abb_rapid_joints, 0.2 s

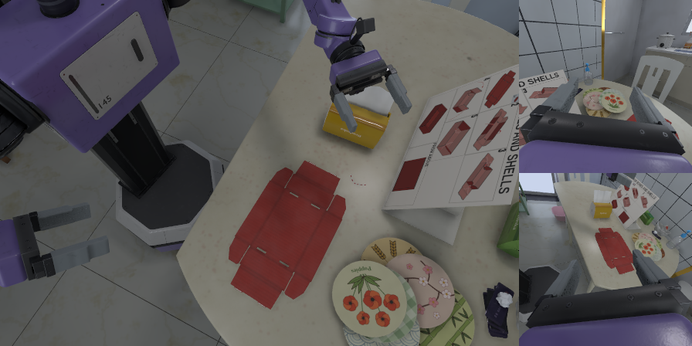R joints 127 122 77 139 -23 -80 132, 343 -264 305, 39 80 -46, 89 -19 42, 94. L joints 101 72 78 112 16 4 65, 627 194 317, 80 -60 -7, -60 -78 -16, 94. Torso joints 668. Base. Camera 641 -220 814, -23 35 -91, 82 57 1
T_ROB_R: MoveAbsJ [126.8,121.7,76.8,139.4,-23.3,-80.5,132.4], vmax, fine, tool0;
T_ROB_R: g_MoveTo 94.0;
T_ROB_L: MoveAbsJ [100.6,71.8,78.0,112.5,16.1,3.8,65.3], vmax, fine, tool0;
T_ROB_L: g_MoveTo 94.0;
Set_torso [667.7];
Set_base [0.0,0.0,0.0];

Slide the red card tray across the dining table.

T_ROB_R: MoveAbsJ [126.8,121.6,76.8,139.3,-23.1,-80.5,132.4], vmax, fine, tool0;
T_ROB_L: MoveAbsJ [96.4,63.1,79.9,112.9,32.0,27.0,41.4], vmax, fine, tool0;
